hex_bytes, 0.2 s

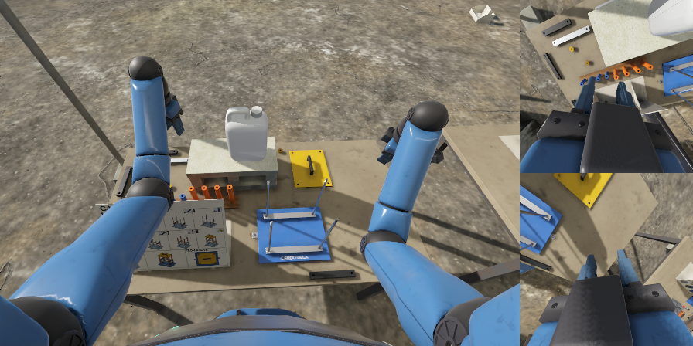R 400 569 483, 10 94 32, 59 -32 75, 40. L -291 552 584, -2 99 15, 89 8 -45, 40. Base. Head 0 54. Camera 950, 0 81 58, 100 0 0

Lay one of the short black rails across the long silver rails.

80080080080080080091C80080080080080080091C78E9E7762800800
